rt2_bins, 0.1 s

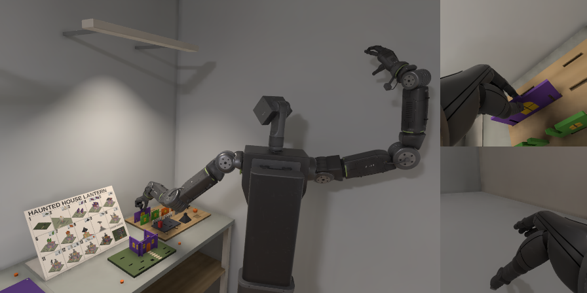R 128 -360 960, 96 28 -6, -8 45 89, 81, tips 13 -10 103, 18 89 104, 3 90 105, -11 90 102, -24 88 86. L 339 721 75, 3 5 -100, -40 -92 -6, 0, tips 13 -31 104, 14 -48 105, 6 -37 62, -8 -34 55, -18 -33 50. Base. Camera -1123 108 818, 97 11 -21, 12 -99 6

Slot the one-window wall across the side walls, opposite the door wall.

0 128 128 128 128 128 128 0 128 128 128 128 128 128 128 128 128 128 128 128 128 128 128 128 128 128 128 128 128 255 128 126 128 128 129 128 128 128 128 128 128 128 128 128 128 128 128 128
